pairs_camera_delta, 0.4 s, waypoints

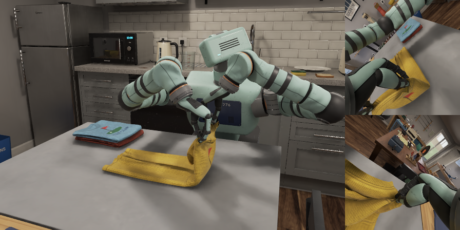R 80 61 809, 5 96 27, 79 13 -60, 0, tips 10 34 104, 17 37 104, 3 42 106. L 129 19 944, 7 96 26, 98 -2 -20, 0, tips 13 -37 105, 19 -48 105, 4 -37 103. Base. Camera 1242, 0 -96 -28

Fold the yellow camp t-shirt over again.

R: position x=-27 y=-25 z=+3 rotation rx=-0.4 ry=-0.1 rz=-1.0 thumb thumb_x=+7 thumb_y=+34 thumb_z=-21 index index_x=-3 index_y=-19 index_z=-12 middle middle_x=+3 middle_y=-15 middle_z=-9 | L: position x=-26 y=-24 z=+3 rotation rx=+0.0 ry=-0.1 rz=+0.1 thumb thumb_x=+5 thumb_y=-36 thumb_z=-23 index index_x=-3 index_y=+23 index_z=-12 middle middle_x=+0 middle_y=+7 middle_z=-5 | base forward=+0 left=+0 turn_left=+0.0
